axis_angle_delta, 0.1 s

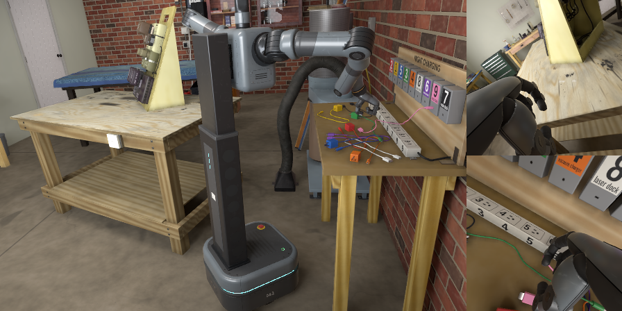R 565 -220 941, 5 24 -97, 84 -54 -9, 15, tips 17 25 107, 26 68 109, 6 44 75, -13 40 67. L 182 524 1061, -5 17 -98, 81 -56 -14, 14, tips 17 -25 108, 26 -67 109, 6 -44 75, -13 -40 66. Base. Camera -643 -1356 1438, 37 84 -39, 90 -43 -8

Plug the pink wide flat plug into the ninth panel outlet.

right position: -1.5 -0.5 0.1; rotation: 0.65 -0.21 0.73 9.6; gripper: 1.5; thumb: 0.0 0.0 0.0; index: 0.0 0.0 0.0; middle: 0.0 0.0 0.0; ring: 0.0 0.0 0.0
left position: 0.0 0.0 0.0; gripper: 1.3; thumb: 0.0 0.0 0.0; index: 0.0 0.0 0.0; middle: 0.0 -0.1 0.0; ring: 0.0 0.0 0.0
base: 0.0 0.0 0.0
